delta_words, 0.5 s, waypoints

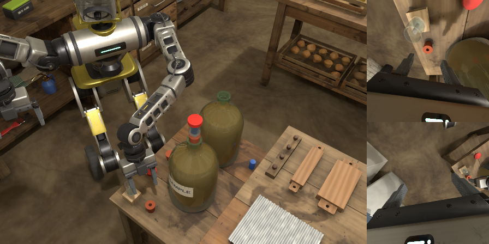R -471 738 637, 0 100 0, 90 0 44, 110. L -131 998 599, 16 94 -30, 88 0 47, 66. Base. Camera 1116, 0 75 66, 100 0 0

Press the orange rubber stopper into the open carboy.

R right 0 L right 5 down 30 near 11 tipnear 3 tipright 1 B500500500
